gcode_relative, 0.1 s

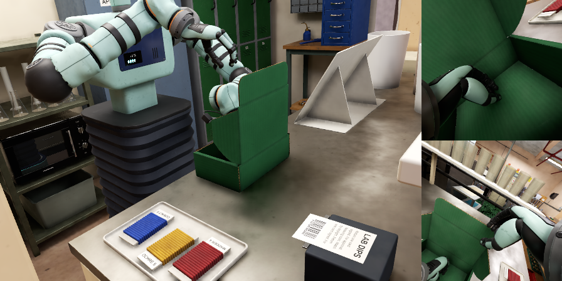R 497 -68 319, 24 34 -91, 97 0 26, 27, tips 13 20 104, 18 59 105, 4 59 105. L 491 -7 24, 5 -21 -98, -100 0 -5, 8, tips 13 -29 104, 18 -49 105, 3 -50 105. Base. Camera 1008 -653 456, -65 65 -39, 73 68 -9

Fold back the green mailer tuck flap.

T1 G91 G1 X-0.3 Y0.6 Z0.2 A0.0 B0.0 C0.0 S26.1
T2 G91 G1 X-5.7 Y16.4 Z0.5 A0.0 B0.0 C0.0 S9.3
